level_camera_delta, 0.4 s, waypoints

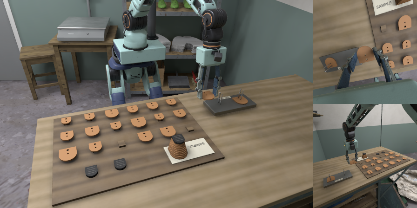R 219 470 788, 5 99 -13, -94 0 -34, 59. Base. Camera 1407, 1 56 83, 100 -2 0

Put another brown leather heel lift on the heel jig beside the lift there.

R583511551501501500492
